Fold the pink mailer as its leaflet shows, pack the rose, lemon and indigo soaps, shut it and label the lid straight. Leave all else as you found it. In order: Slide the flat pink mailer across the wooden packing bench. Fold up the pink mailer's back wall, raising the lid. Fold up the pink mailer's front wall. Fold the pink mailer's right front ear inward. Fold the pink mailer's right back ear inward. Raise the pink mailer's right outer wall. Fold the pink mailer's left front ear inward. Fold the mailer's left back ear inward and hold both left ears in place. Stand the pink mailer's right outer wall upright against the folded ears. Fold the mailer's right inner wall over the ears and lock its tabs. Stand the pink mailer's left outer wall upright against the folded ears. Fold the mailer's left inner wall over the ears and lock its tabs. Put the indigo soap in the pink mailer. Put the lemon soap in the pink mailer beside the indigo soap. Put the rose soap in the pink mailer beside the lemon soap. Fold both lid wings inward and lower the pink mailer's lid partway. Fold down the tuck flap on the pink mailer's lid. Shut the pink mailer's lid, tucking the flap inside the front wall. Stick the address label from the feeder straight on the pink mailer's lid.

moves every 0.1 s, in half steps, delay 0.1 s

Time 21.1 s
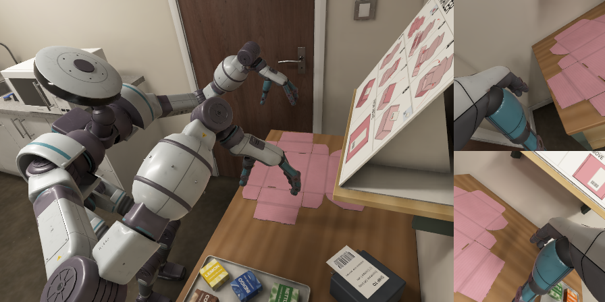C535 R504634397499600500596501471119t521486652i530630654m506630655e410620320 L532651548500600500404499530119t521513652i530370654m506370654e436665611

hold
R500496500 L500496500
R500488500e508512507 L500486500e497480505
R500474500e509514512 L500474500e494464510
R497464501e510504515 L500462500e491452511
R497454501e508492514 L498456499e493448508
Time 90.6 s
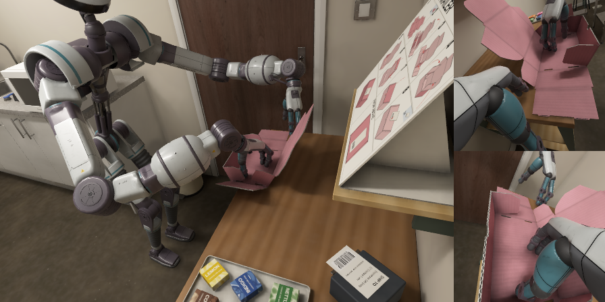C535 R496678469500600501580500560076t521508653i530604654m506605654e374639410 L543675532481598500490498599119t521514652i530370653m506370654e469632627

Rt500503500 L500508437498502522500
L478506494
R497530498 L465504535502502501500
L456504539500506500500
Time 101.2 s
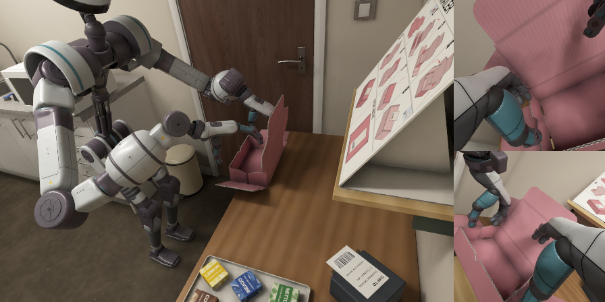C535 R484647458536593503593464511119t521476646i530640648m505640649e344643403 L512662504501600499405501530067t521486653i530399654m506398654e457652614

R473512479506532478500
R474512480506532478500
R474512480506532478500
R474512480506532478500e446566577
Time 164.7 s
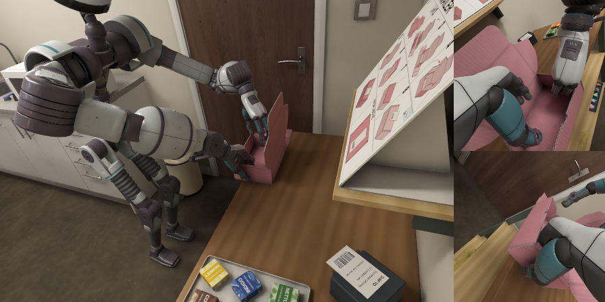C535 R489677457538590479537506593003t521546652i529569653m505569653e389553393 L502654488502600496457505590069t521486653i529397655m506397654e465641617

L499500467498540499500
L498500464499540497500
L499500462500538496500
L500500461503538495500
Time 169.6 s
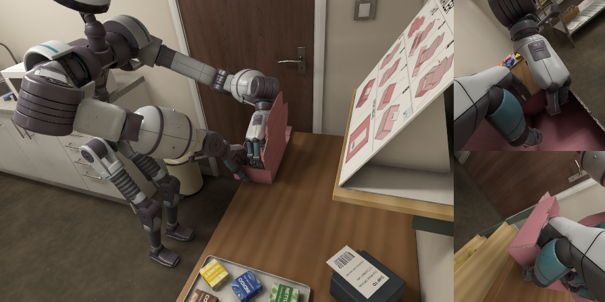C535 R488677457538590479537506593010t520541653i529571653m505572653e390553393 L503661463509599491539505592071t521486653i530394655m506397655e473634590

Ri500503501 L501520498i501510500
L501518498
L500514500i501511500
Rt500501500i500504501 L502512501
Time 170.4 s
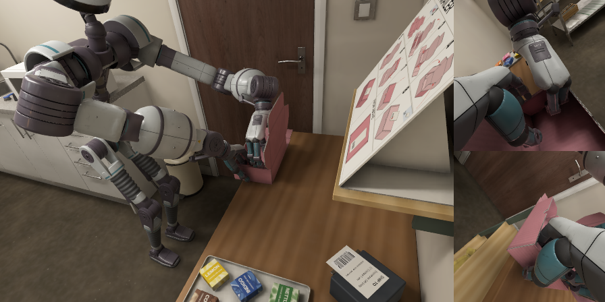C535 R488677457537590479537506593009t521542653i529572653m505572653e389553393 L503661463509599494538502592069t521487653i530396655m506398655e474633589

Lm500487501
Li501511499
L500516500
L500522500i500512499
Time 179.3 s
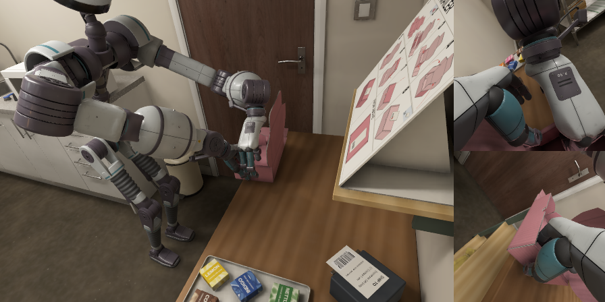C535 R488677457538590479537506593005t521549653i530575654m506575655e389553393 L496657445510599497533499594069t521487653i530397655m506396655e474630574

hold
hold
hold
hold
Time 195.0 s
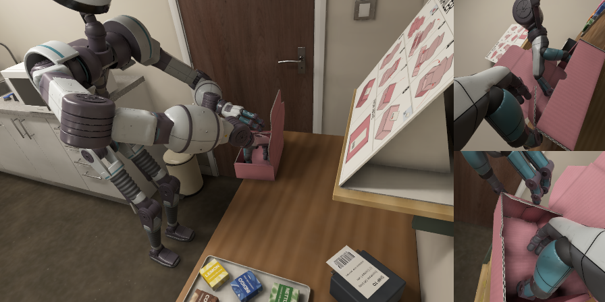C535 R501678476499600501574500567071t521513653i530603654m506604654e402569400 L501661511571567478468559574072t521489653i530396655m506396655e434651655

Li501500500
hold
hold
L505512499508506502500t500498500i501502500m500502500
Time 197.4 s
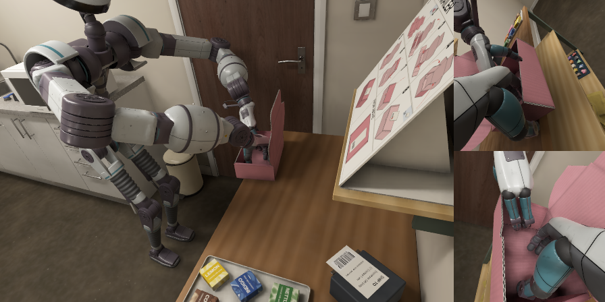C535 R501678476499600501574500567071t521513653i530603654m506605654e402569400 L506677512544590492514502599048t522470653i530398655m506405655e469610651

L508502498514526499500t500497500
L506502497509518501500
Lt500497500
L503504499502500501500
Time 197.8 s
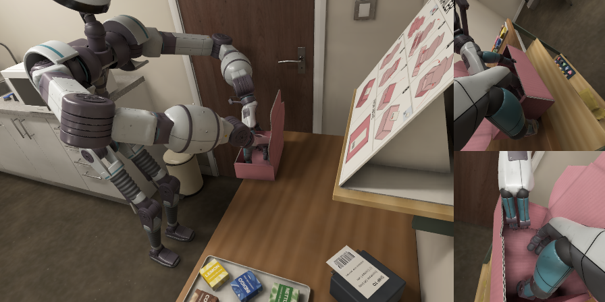C535 R501678476499600501574500567071t521513653i530603654m506605654e402569400 L507677512543590492531493595044t521466653i530398655m506406655e473605648

Lt500498500
Lt500498500
hold
Lt500498500
Lt500498500
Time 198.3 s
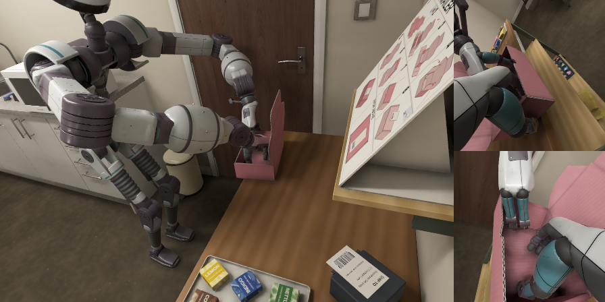C535 R501678476499600501574500567071t521513653i530603654m506605654e402569400 L507677512543590493531493595040t522463653i530398655m506406655e473605648

hold
Lt500502500
Lt501490497i500509500m500505499
Lt502476491i500518498m501510497
Lt504466486i500524496m501513496
Lt503469487i500518496
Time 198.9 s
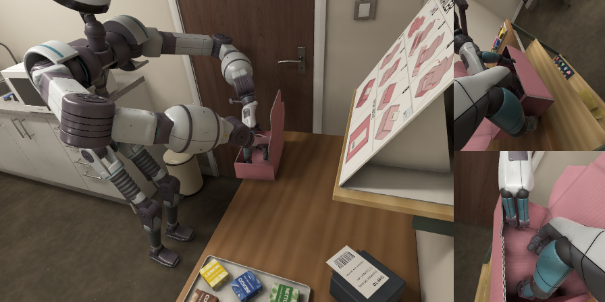C535 R501678476499600501574500567071t521513653i530603654m506605654e402569400 L507677513543590493531493595026t522457651i530408654m506412653e473605648

Lt503470488i500515497m500508499
hold
Lt503470488m500507499
Lm500506498
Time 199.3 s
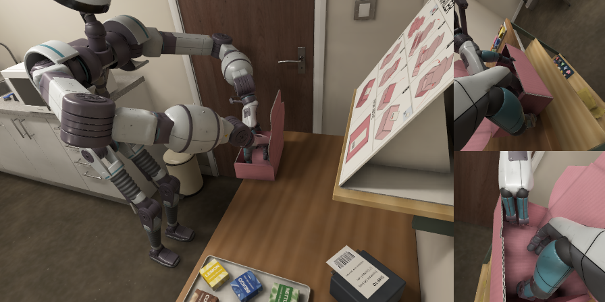C535 R501678476499600501574500567071t521512653i529602654m506605654e402569400 L507677513543590493531493595017t522453651i530414653m506417653e473605648

Lt503476490i500508498m500504498
Lt502482493i500504499m500502499
Lt501488495i499500500m500501500
Lt502486495i500501500
Lt503477490i500507498m500504499
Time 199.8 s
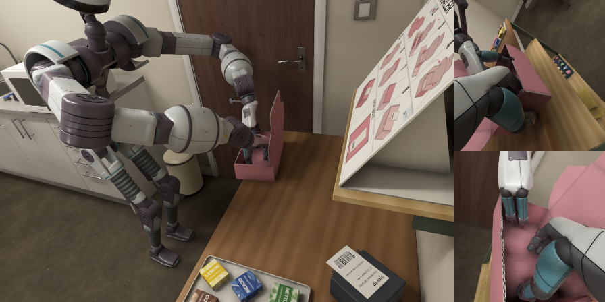C535 R501678475499600501574500567073t520510653i529601654m506605654e402569400 L507677513543590493531492595012t522450651i529416653m506419652e473605648

Lt503476489i500509498m500505498
Lt503472487i500513496m500509497
Li500512497
Lt503472488m500508498
Lt503472487m500506498
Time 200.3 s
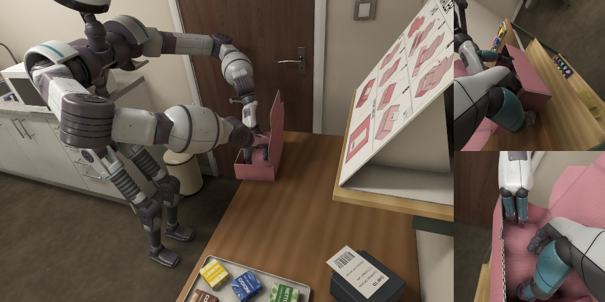C535 R501678475499600501574500567073t520509653i529601654m506605654e402569400 L507677514543590493531492595004t522447650i530422652m506423651e473605648

hold
hold
R496516500e503498502 L500500493
R496504500e502490501 L502500497m500507498
R498490499m500501501 Lt503474488
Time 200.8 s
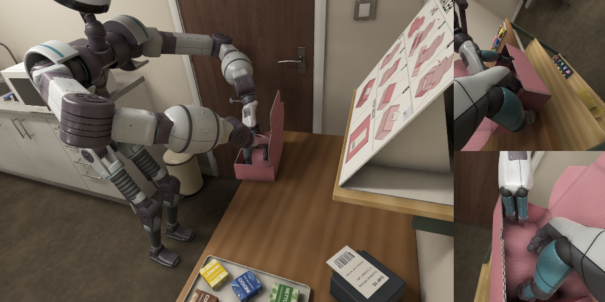C535 R501678475499600501574500567074t520509653i529602654m506605654e402569400 L507677514543590493531492595004t522446650i530422652m506423652e473605648

R500472500 L501500498t503473488i499511497m501510497
R501438498500498500500t501499500 Lt503475488i499513496m501511496
R500412500500496500500e481454489 L499502502t502481492i500510498m501510497
R503400506499492497500t500499500 Lt501482492
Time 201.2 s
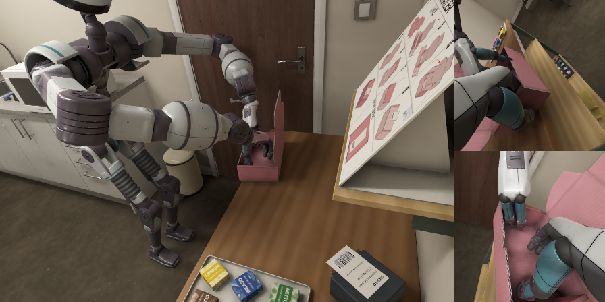C535 R501672475499600501574500567075t521511653i530606655m506606655e400565398 L508677513543590493531493595003t523444650i529419653m506421653e473605649

R509410519499486497500 Lt501483493i500509498m500509497
R519442543498476496500 Lt500485494i500507498m500508497
R528472563496466495500e543514530 Lt500483493i500508497m500509496
R532492577496462495500e556528540
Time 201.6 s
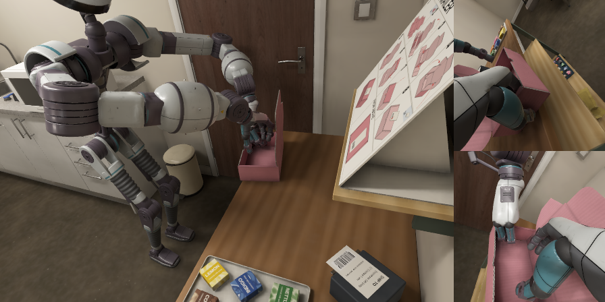C535 R503654479502600500567499574076t521510653i530606655m506606655e399559398 L507677513543590493531493595004t523445651i530419653m506422653e473605649

R535494579496462495500e557530545
R531498581497462494500e558534548 Li500509498m501510496
R533496582497462494500e559530553 Lt501480491i500511497m501511496
R534506587496470495500e561528559 Lt501482492i500510497
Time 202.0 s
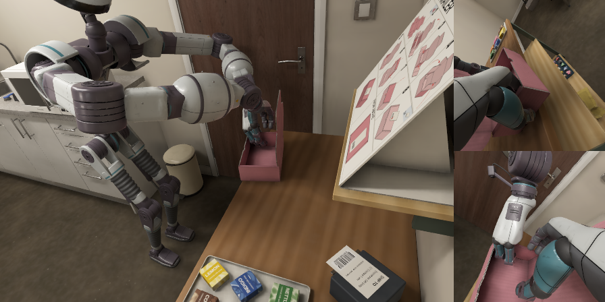C535 R510651495506600498544499590076t521510653i530606655m506606655e411564407 L508677513543590493531493595004t523444651i530419653m506422653e473605649

R541508592498480496500e563522567 Lt501478490i500512496m500512495
R540526591e557522568 Lt501479491i500511497
R534534576e548522561 Lt500482493i500509498m500511496
R519528546501500498500e527516537 Lt500483493m501510496
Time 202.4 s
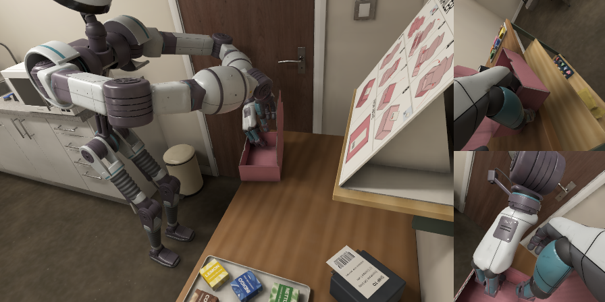C535 R517654513509600498529500596076t521510653i530606655m506606655e423569420 L507677513543590493531493595003t523444651i530419653m506422653e473605649

R507514516 Lt500482492i500510497m501511495
Lt501479490i500513496m501512495
Lt501480491i500512497
Lt501479490
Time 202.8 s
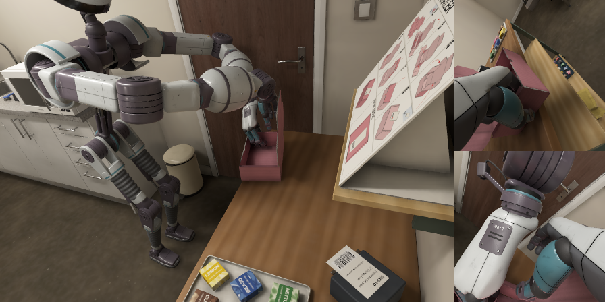C535 R520657519509600498529499596076t521510653i530606655m506606655e427571425 L507677513543590493531493595003t522444651i530419653m506422653e473605649

Lt501476488i500514495m501513494
R506502490500502500500 L505504491500502500500t502474487i499516495m501514494
R517502471500506500500 L515504474500506500500m501515494
R527502453500508500500 L526502460500508500500t501474487
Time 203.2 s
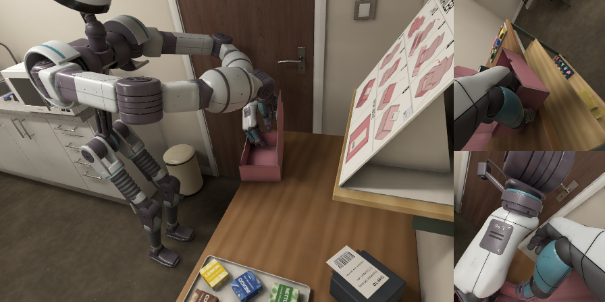C535 R520657519510600498529499596076t521510653i530606655m506606655e427572425 L508677513543590492531493595003t523444651i530419653m506422653e473605648

R532502449500508500500 L531502451502508501500
R532504449500508500500e495504493 L532504449502508501500
R531502451500508500500e498502496 L530504453500508500500e522500450
R529502450500508500500e498504496 L529504454500508500500
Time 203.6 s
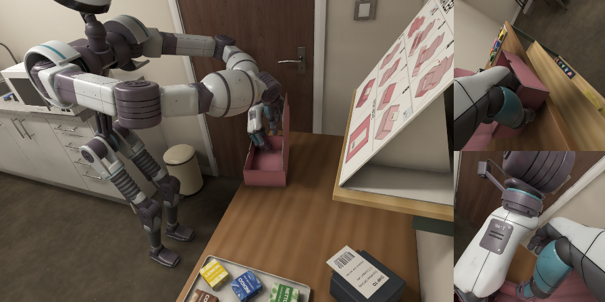C535 R526657509509600498535499594076t521510653i530606655m506606655e426573423 L513677504542590490537493593003t523444651i529419653m506423653e477606639

R529500450500508500500 L532504454501508498500
R530504448500508500500 L528504452500508500500t500477490i501514496m500513494
R532502449500508500500 L528504452500508500500t501474487i501516495m500514493
R531502451498508499500 L530504453500508500500
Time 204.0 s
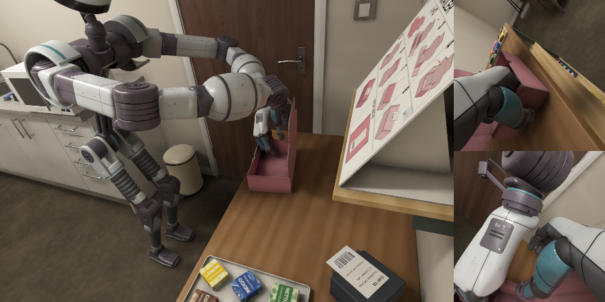C535 R532657499509600497540499592076t521510653i530606655m506606655e425575423 L519677495542590488542493590003t523444651i529419653m506423653e481606630

R529502450498508499500 L530504453501508498500
R529502450500508500500e502500501 L530504453500508500500t500474487
R529502450500510500500 L528504452500508500500
R531502451500510500500 L530504453498508499500
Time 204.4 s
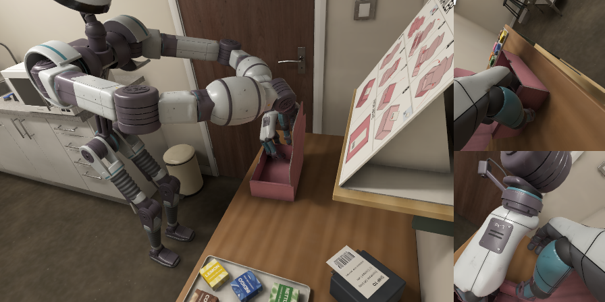C535 R538657489509600496545499589076t521510653i530606655m506606655e425577422 L525677485541590485548493588003t523444651i530420653m506423653e484607619

R529502450500508500500 L530504453499508497500
R523502460500506500500 L524504463e507498456
R512502479 L512504479
L506504494500500500500
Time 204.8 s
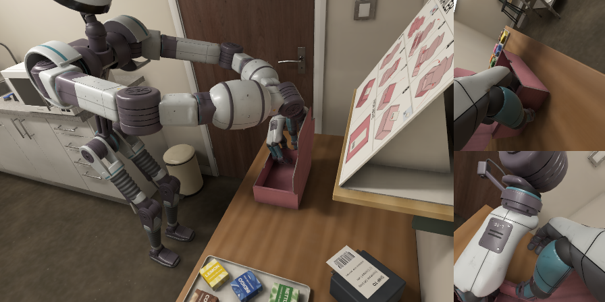C535 R544658479508600496550499587076t521510653i530606655m506606655e425578423 L530677476540590483552493585003t523444651i530420653m506423653e485608608

hold
R500500500
R501500498
hold
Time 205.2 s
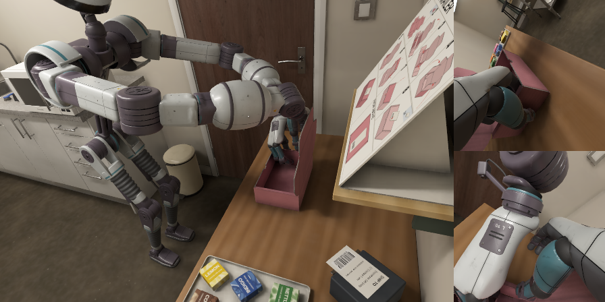C535 R544658479508600496550499586076t521510653i530606655m506606655e425578423 L531677475540590483552493585003t523444651i530420653m505423653e486608607

R500502500500498500500
R498508503500488500500 Lt500474488i499515495m501515493
R497516505500480500500
R500520504499484502500
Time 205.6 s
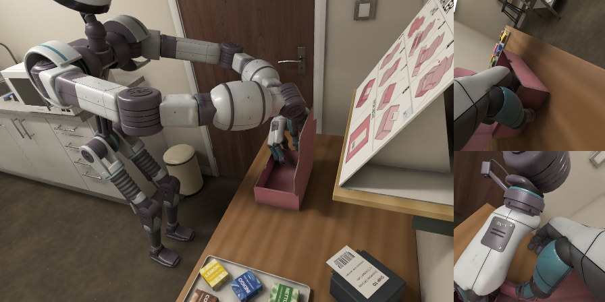C535 R544658479509600496546499589076t521510653i530606655m506606655e426579424 L531677475540590483552493585003t522444651i529420653m505423653e486608607

R501518503499492502500
R502514501
R500516500
hold
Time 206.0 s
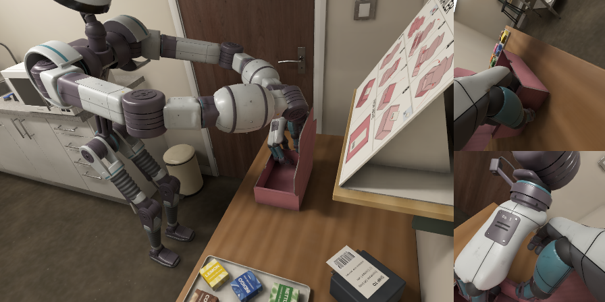C535 R544661479509600496541500591077t521509653i530606655m506606655e427582426 L531677476540590483552493585003t522444651i529420653m505423653e486608607

R501514498t500502501
Rt501502501
hold
Lt500481491i500511496m501512494
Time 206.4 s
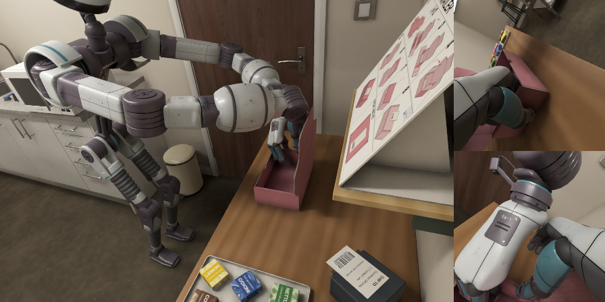C535 R544661479508600495541501591077t521509653i530606655m506606655e427582427 L530677476540590483552493585003t522444651i529420653m505423653e486608607

Rt501502500 Lt500493497i500504499m500504498
Lt500501500i500499500m500499500
hold
Rt501503501 Lt500501500i500499500
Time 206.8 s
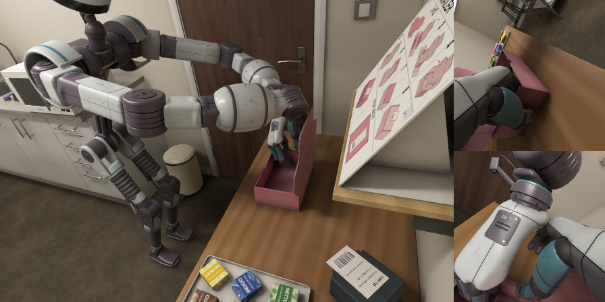C535 R544661479508600495541501591077t521509653i530606655m506606655e427582427 L530677476540590483552493585007t522446652i529418654m505421653e486608607

Lm500499500
Lt500502500i500497500m500497500
Rt501503500 Lt500504500i500496500m500496500
Li500496500
Lt500502500i500497500m500499500
Lm500501500
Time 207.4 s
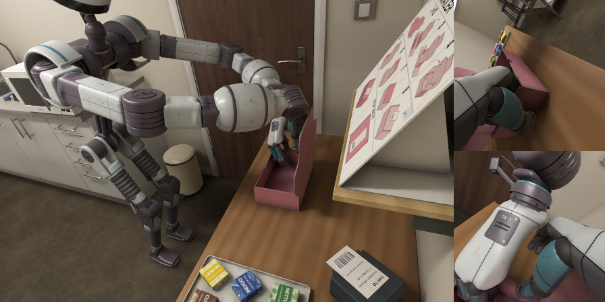C535 R544661479508600495541501591076t521510653i530606655m506606655e427582427 L531677476540590483552493585014t522450652i529414653m505417653e486608607

Rt501503500 L500502496m500503500
L499502495m500503500
R500514500 Lm500503500
Lm500503500
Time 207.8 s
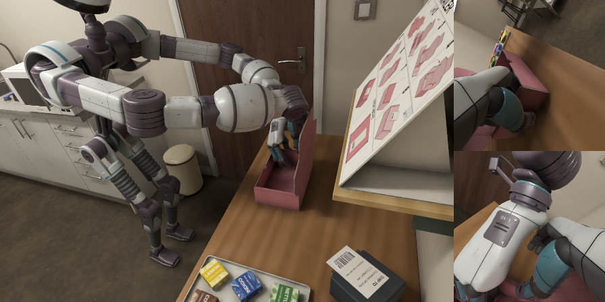C535 R544661479508600495541501591076t521510653i530606655m506606655e427582427 L530677475540590483552493585014t522451652i529413654m505420653e486608607

R499514502 Li500501500
Rt502503501
R500514500t502503501
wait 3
R500520500 Li500501500
R500526500
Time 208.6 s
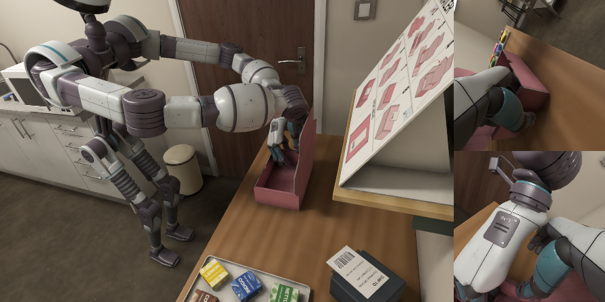C535 R544661479508600495541501591076t521510653i530606655m506606655e427582427 L530677475540590483552493585012t522451652i529414653m505422653e486608607

R500530500e496514500
R500534500
R500538500
R500542500t503504501 Li500499500
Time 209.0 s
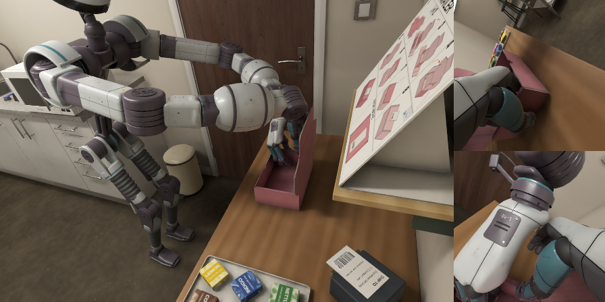C535 R543662479508599494541502591077t520509653i530606655m506606655e428582427 L530677475540590483552493585012t522451652i529415653m505422653e486608607

hold
R501540498t505505501
Li501499500
Rt502506500 Lt500497499
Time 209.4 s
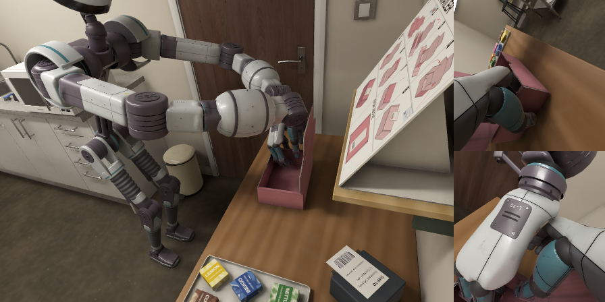C535 R544667479508600495541502591078t523508654i530606655m506606655e428585428 L530678475539590483552493585013t522452652i529415653m505422653e486608607

Rt500506500 L498500499
Lt499496499
Rt499506500
Lt498495499
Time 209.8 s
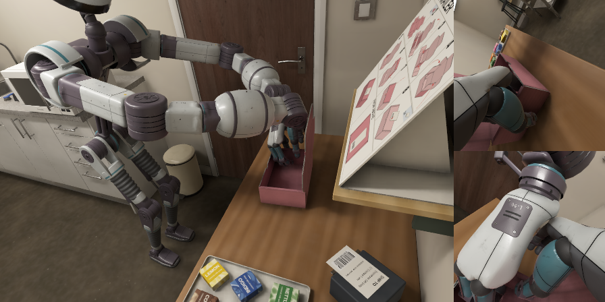C535 R543667479508600496541500591076t523510654i530606655m506606655e427585427 L530677475540590483552493585014t523452652i529414653m505422653e486608607

Rt499505500
Rt499505500 Lt498495498
Rt498503500i500503500m500502500 Lt497497498i500499501m500499500
R498498496 Lt497508499i500493501m500494500
